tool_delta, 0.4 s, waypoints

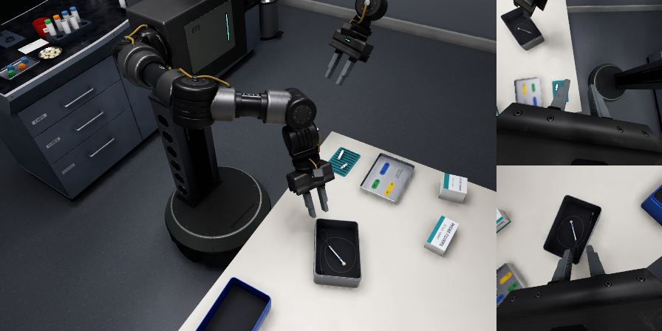R 137 824 609, 22 88 -42, -89 0 -46, 28. L 213 649 948, -43 85 -31, -59 0 81, 35. Camera 966, -4 73 69, 100 6 0

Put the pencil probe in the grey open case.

R499501498499499501503 L499499500
